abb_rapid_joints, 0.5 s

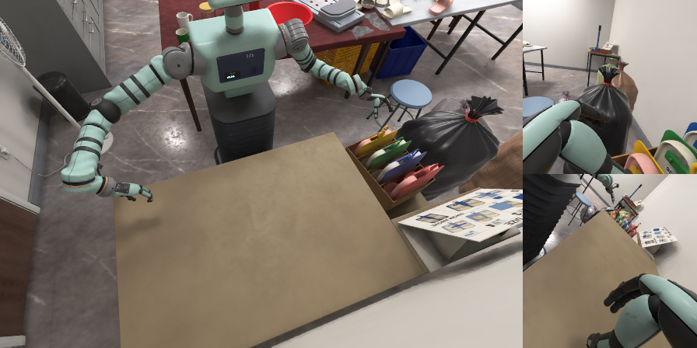R joints 33 76 -13 69 148 -110 -46, 466 -486 927, 1 1 -100, 25 97 2, 40, tips 12 13 104, 17 66 105, 3 66 106. L joints -20 29 34 117 19 -62 128, 336 621 855, 80 13 -58, 16 -99 1, 81, tips 13 9 104, 18 -88 105, 4 -88 105. Torso joints 222. Base. Camera 941 -200 1715, -48 16 -86, 32 95 0
T_ROB_R: MoveAbsJ [33.5,75.8,-12.6,68.6,148.1,-109.9,-46.4], vmax, fine, tool0;
T_ROB_R: g_MoveTo 39.8;
T_ROB_R: Set_thumb [12.1,13.4,104.3];
T_ROB_R: Set_index [17.4,65.6,105.1];
T_ROB_R: Set_middle [3.1,66.1,105.5];
T_ROB_L: MoveAbsJ [-19.6,29.3,33.6,116.7,19.0,-62.0,127.5], vmax, fine, tool0;
T_ROB_L: g_MoveTo 80.6;
T_ROB_L: Set_thumb [12.6,8.8,103.8];
T_ROB_L: Set_index [17.8,-87.5,104.8];
T_ROB_L: Set_middle [3.5,-87.6,105.0];
Set_torso [222.3];
Set_base [0.0,0.0,0.0];

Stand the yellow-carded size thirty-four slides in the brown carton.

T_ROB_R: MoveAbsJ [33.4,75.8,-12.6,68.6,148.0,-109.9,-46.4], vmax, fine, tool0;
T_ROB_R: g_MoveTo 39.6;
T_ROB_R: Set_thumb [12.2,13.5,104.4];
T_ROB_R: Set_index [18.1,65.4,105.3];
T_ROB_L: MoveAbsJ [-19.7,29.4,33.8,117.1,19.5,-62.4,127.5], vmax, fine, tool0;
T_ROB_L: Set_thumb [12.6,8.6,104.2];
T_ROB_L: Set_index [17.7,-87.2,105.5];
T_ROB_L: Set_middle [3.6,-87.9,104.8];
